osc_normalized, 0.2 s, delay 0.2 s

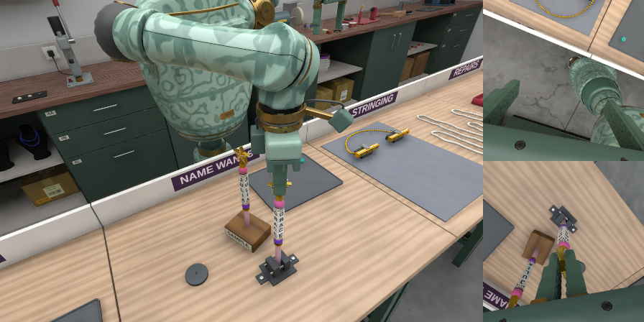R 619 -221 260, 0 0 -100, 76 -65 0, 7. L 282 350 395, 0 0 -100, 0 -100 0, 110. Base. Camera 858 -472 564, -65 48 -59, 63 78 -7

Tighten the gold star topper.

[0.000, 0.000, 0.003, 0.000, 0.000, -0.665, 0.89, 0.000, 0.000, 0.000, 0.000, 0.000, 0.000, -1.00, 0.000, 0.000, 0.000]
